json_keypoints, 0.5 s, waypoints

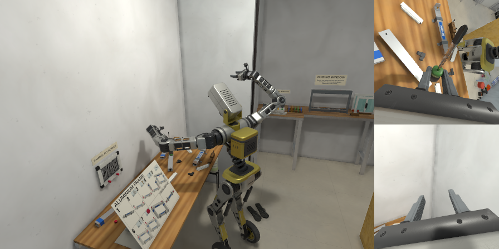R 350 -363 690, 100 -3 -6, -1 -95 30, 59. L 468 283 198, -31 -55 -78, -92 -4 39, 26. Base. Camera -946 1119 1061, 74 -54 -39, -61 -79 -6
{"right": {"points": [230.5, -358.8, 697.4, 350.7, -325.0, 678.3, 349.8, -400.0, 702.0]}, "left": {"points": [504.4, 349.1, 291.0, 446.5, 282.5, 206.6, 488.6, 284.3, 188.7]}, "base": [0.0, 0.0, 0.000]}

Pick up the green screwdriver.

{"right": {"points": [200.7, -409.1, 647.3, 296.1, -333.6, 615.7, 323.8, -387.0, 660.5]}, "left": {"points": [506.4, 304.8, 295.8, 452.9, 199.7, 267.2, 483.7, 195.0, 249.4]}}
